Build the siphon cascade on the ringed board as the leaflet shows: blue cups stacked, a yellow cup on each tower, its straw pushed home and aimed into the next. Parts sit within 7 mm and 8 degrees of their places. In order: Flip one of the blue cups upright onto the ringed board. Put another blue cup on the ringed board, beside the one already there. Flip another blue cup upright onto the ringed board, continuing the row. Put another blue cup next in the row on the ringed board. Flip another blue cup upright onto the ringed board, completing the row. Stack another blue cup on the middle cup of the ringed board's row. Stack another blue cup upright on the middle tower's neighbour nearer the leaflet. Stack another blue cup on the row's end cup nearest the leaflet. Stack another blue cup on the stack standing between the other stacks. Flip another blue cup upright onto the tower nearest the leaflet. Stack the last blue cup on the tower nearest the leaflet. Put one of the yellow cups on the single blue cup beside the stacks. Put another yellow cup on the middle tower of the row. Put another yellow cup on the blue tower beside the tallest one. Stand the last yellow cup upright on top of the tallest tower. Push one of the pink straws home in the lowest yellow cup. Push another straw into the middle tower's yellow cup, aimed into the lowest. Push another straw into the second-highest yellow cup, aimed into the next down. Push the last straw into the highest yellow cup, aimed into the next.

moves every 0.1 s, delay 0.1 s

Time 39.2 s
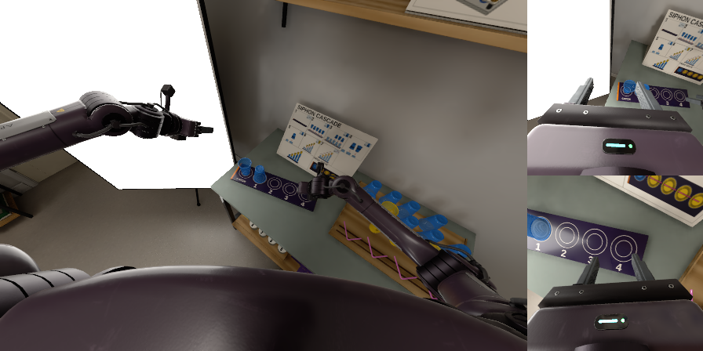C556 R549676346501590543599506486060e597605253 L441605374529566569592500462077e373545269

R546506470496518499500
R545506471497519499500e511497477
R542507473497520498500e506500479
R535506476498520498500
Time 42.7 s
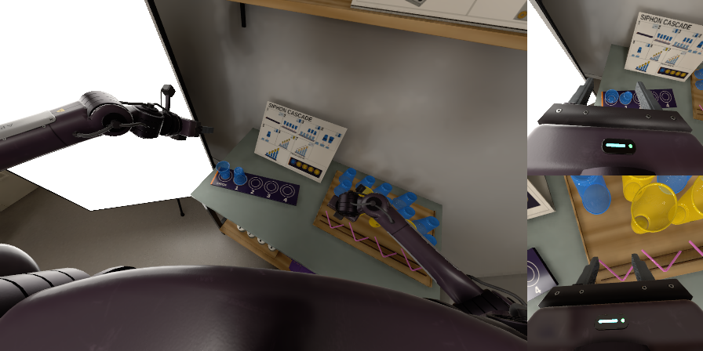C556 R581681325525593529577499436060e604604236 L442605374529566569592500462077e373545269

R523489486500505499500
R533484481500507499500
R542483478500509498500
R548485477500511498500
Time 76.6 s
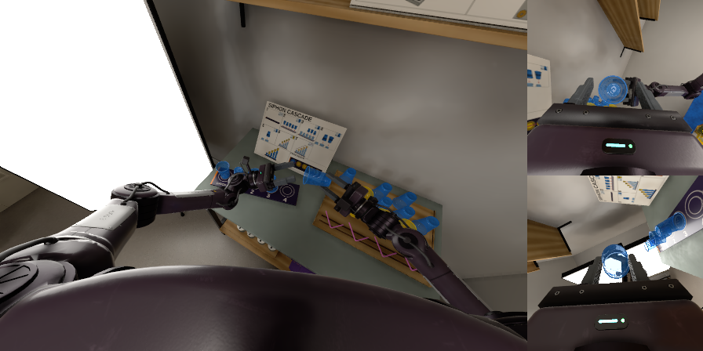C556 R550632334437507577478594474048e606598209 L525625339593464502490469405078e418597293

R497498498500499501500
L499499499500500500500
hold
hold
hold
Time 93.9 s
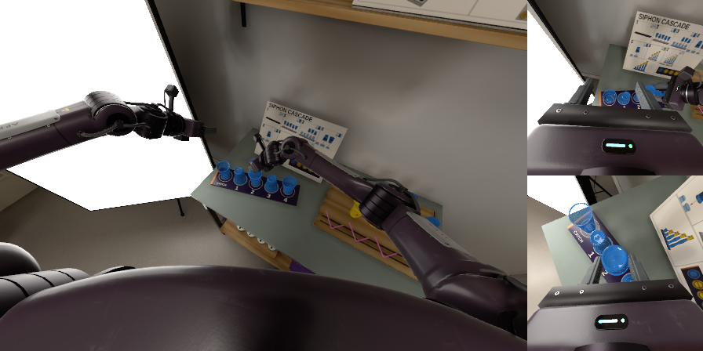C556 R487659371463583542575500566048e568592289 L444606373529567569592499461077e374545270

hold
R501500498500500500512
hold
hold
hold
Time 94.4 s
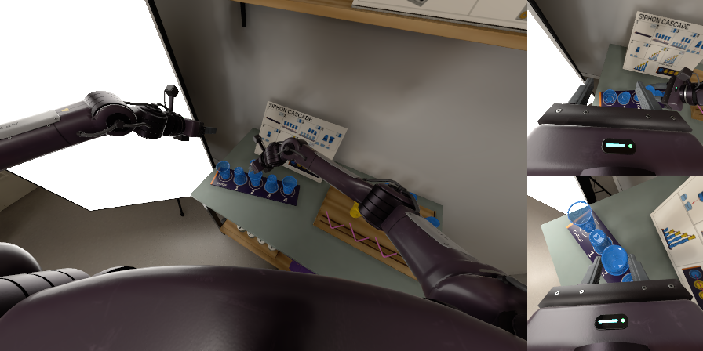C556 R487660371463583542575500566048e568592289 L444606373529567569592499461077e374545270

hold
hold
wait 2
R501496499
R501492499e497501500
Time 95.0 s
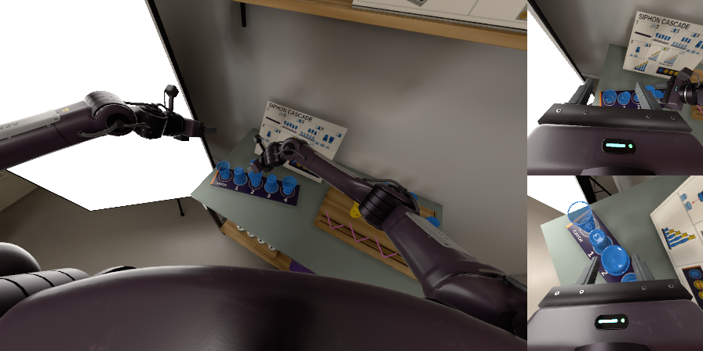C556 R487660371463583542575500566060e568592289 L444606373529567569592499461077e374545270

R501485499
R503479498
R518476496500502500500
R533478493499505499500
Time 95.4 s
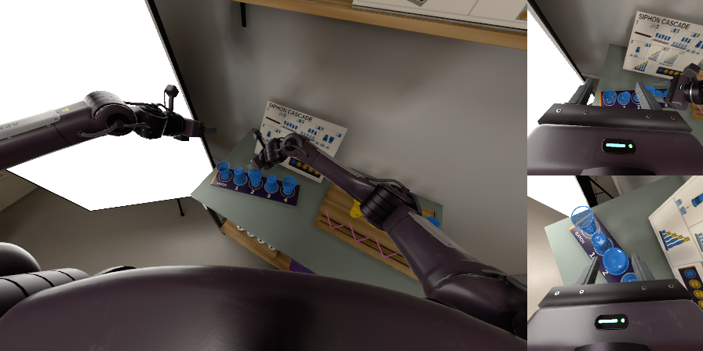C556 R488654371463583542575500566060e569592289 L444606373529567569592499461077e374545270

R547489491497508499500
R553499492497511499500
R556505492497512499500
R556506492496513499500
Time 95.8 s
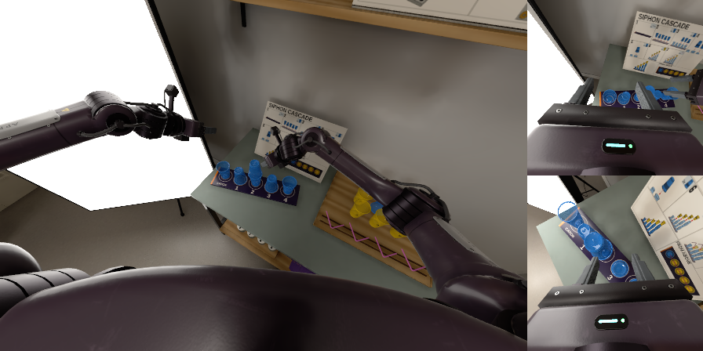C556 R506649369469584544582501557060e582591284 L444606373529567569592499461077e373545270

R556506492497513499500
R556506492497513499500
R556506492498514499500e521500481
R556506492498514499500e520500481
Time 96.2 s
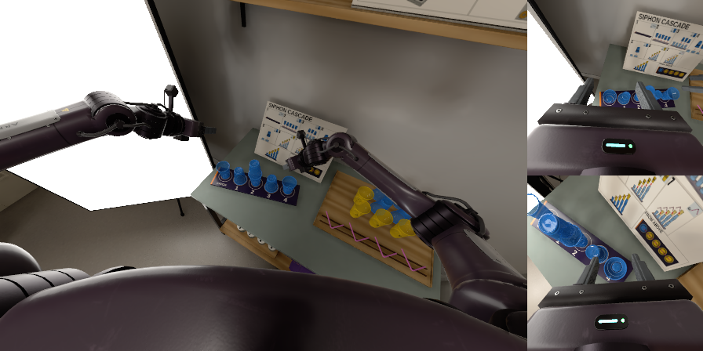C556 R531651366479587545592502540060e595591276 L444606373529567569592499461077e373545270

R556506492498513499500
R556506493499513499500
R555506492499514499500
R555506492499514499500
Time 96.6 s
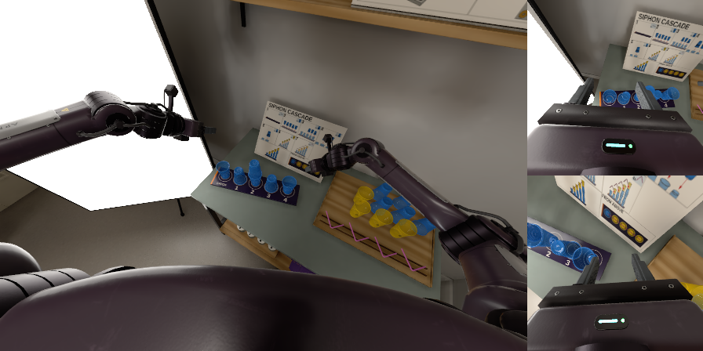C556 R555654363490588546598501520060e604589267 L444606374529567569592499461077e373545270

R556507492500514499500
R556507492500514499500
R555506492500514498500
R555506492501514498500
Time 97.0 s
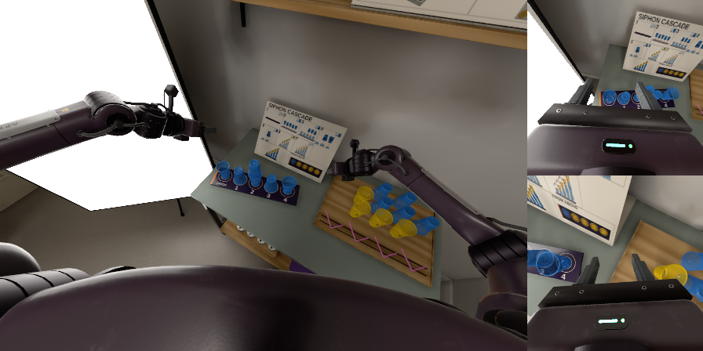C556 R580657360501589546600500498060e612586259 L444605374529567569592499461077e373545270

R555507492501514499500
R556506492502515499500
R555506492502515499500
R555507492502515499500
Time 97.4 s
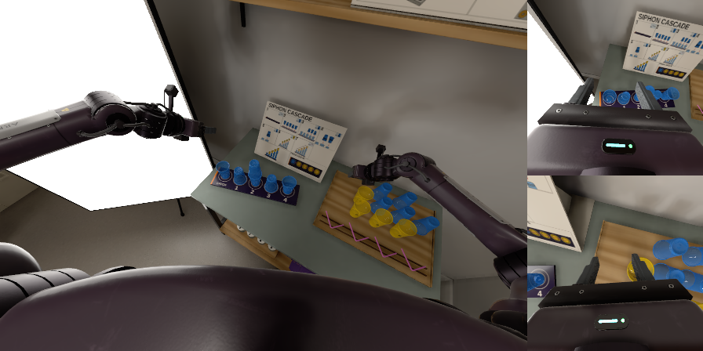C556 R604661357513588546597498476060e616583252 L444606374529567569592499461077e373545270

R555508492503517498500
R554508491504518498500
R549511491505519498500
R541513492506519498500
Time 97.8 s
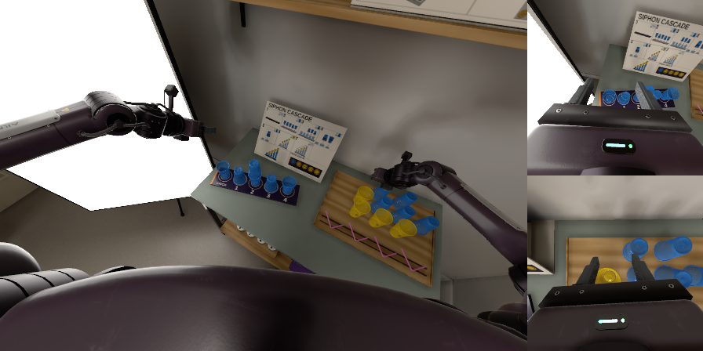C556 R628664353526586545588498452060e618582249 L444605374529567569592499461077e373545271

R524513495504513499500
R510511497502506499500
R502506498
hold
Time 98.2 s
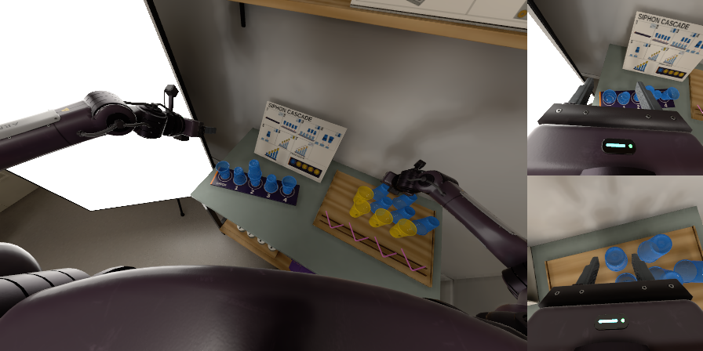C556 R641670351536582543577500436060e616584249 L444605374529567569592499461077e373545271

R499499499
hold
hold
R500502501
R501505503
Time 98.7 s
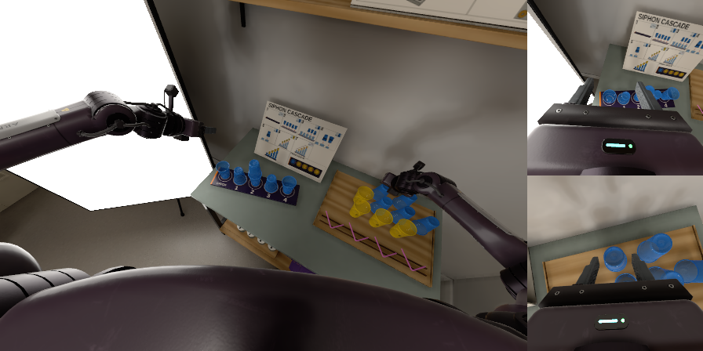C556 R641671351537582544577500436060e616584249 L444605374529567569592499461077e373545271

R501509504
R502511504
R500512502
R500510500
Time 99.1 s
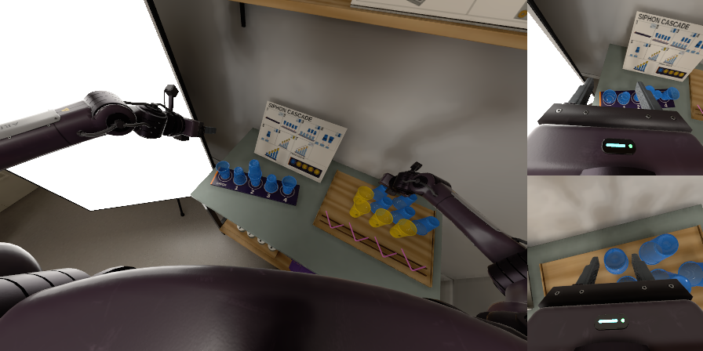C556 R642675353536582544577500436060e614587251 L444605374529567569592499461077e373545271

R499506499
R500502498
hold
R499500499
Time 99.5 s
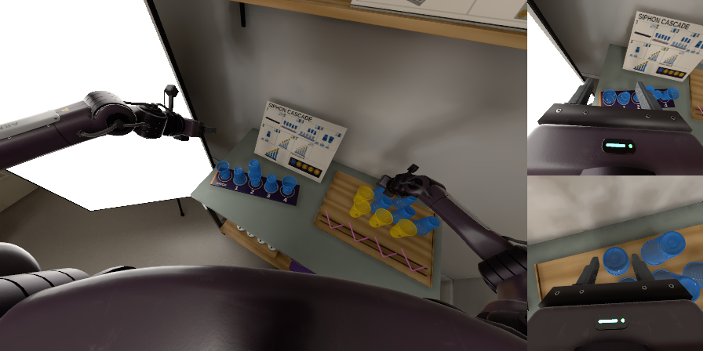C556 R642679353537582544577500436060e613588253 L444605374529567569592499461077e373545270

R499500499500500500488
hold
hold
hold
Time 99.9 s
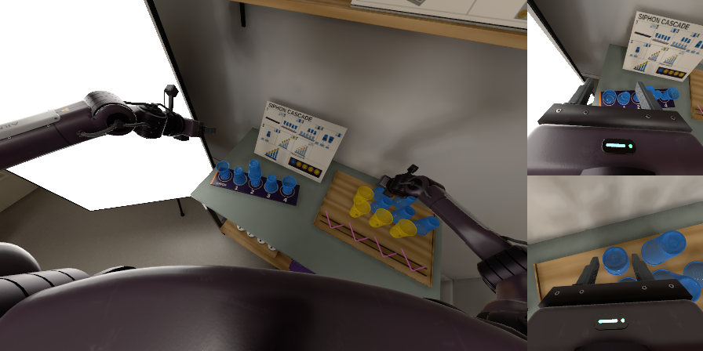C556 R642679353537582543577500436060e613588253 L444605374529567569592499461077e373545270

hold
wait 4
R500500499
R500501499
R499503499
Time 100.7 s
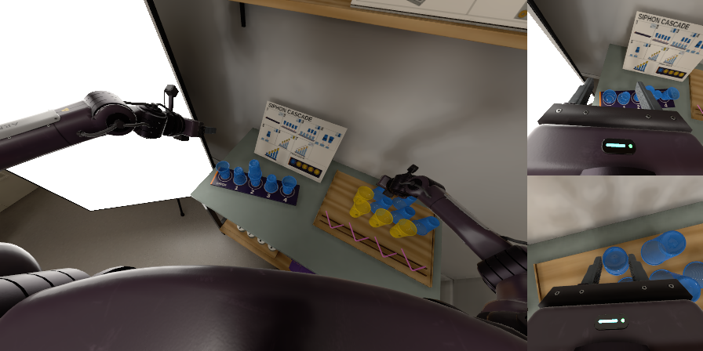C556 R642679353537582543577500436048e613588253 L444605374529567569592499461077e373545271

R499503499
R499504499
R500504499
hold
